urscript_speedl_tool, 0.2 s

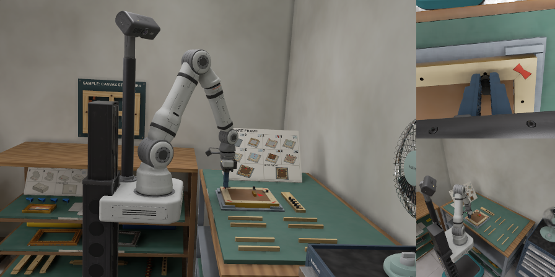R 107 491 1739, 0 100 0, -7 0 100, 10. Base. Camera 567, 1 16 99, 100 -5 0

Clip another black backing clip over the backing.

speedl(in_tool([-0.003, -0.004, 0.047, -0.02, 0.02, 0.00]), a=5)
rq_move(254)
set_base([0.000, 0.000, 0.00])
